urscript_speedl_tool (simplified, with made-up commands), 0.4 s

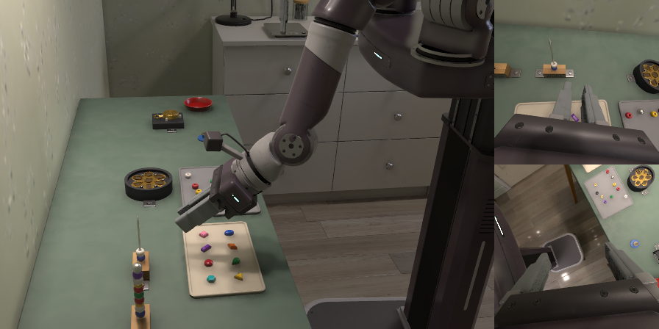R 141 292 1223, -3 90 -43, -99 4 14, 94. L -83 508 786, -76 65 2, 3 0 100, 20. Base. Camera 582, 2 46 89, 100 -3 0

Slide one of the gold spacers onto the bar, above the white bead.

right: speedl(in_tool([0.000, 0.001, 0.000, 0.00, 0.00, 0.00]), a=5)
right: rq_move(0)
left: speedl(in_tool([-0.068, 0.193, -0.082, -0.26, -0.02, 0.21]), a=5)
left: rq_move(200)
set_base([0.000, 0.000, 0.000])
